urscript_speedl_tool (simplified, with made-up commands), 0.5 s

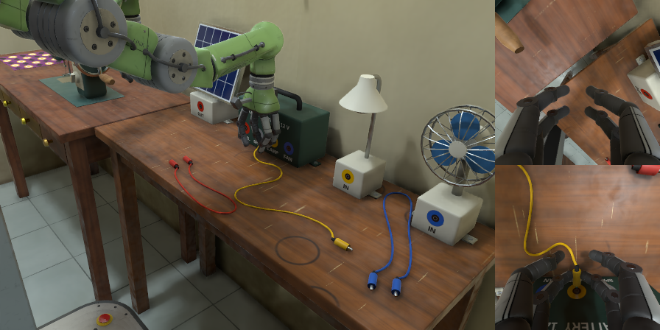R 39 467 991, -1 100 -2, -67 0 74, 36, tips 19 -26 147, 18 26 147, -18 11 147, -18 -14 149. L -327 387 1284, 3 100 5, 100 -3 4, 24, tips 18 20 147, 18 -20 147, -18 -20 147, -18 20 146. Base. Camera 522, 1 47 88, 100 -2 0

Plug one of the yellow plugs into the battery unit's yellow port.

right: speedl(in_tool([-0.010, -0.001, 0.000, 0.00, 0.00, 0.00]), a=5)
right: rq_move(182)
right: set_thumb([0.000, 0.000, 0.000])
right: set_index([0.000, 0.000, 0.000])
right: set_middle([0.000, 0.000, 0.000])
right: set_ring([0.000, 0.000, 0.000])
left: speedl(in_tool([0.000, 0.000, 0.000, 0.00, 0.00, 0.00]), a=5)
left: rq_move(206)
left: set_thumb([0.000, 0.000, 0.000])
left: set_index([0.000, 0.000, 0.000])
left: set_middle([0.000, 0.000, 0.000])
left: set_ring([0.000, 0.000, 0.000])
set_base([0.000, 0.000, 0.000])
